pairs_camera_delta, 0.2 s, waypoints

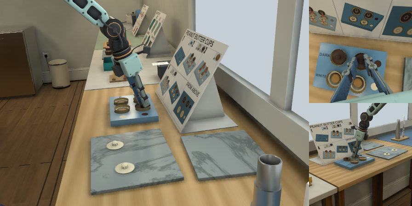R -43 -11 1102, 33 81 49, 53 27 -80, 24. Camera 436, -5 -93 -36

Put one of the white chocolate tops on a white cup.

position x=-1 y=-9 z=-4 grip=+7
